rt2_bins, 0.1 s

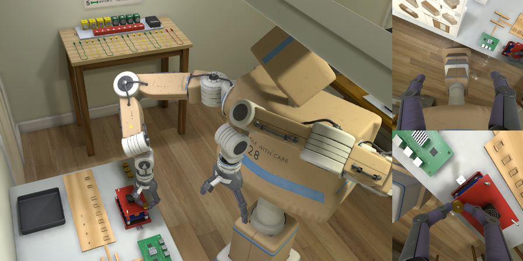R 252 -384 915, 0 0 -100, 38 -92 0, 19, tips 0 -17 145, 0 18 147. L 284 -21 1233, 0 0 -100, 0 -100 0, 126, tips 0 75 146, 0 -74 147. Base. Camera 925 389 2095, -60 -50 -62, -66 75 5

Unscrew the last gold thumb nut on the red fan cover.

0 127 128 128 128 128 125 246 128 124 130 128 134 130 128 128 128 128 128 128 0 128 128 128 128 128 128 128 128 128
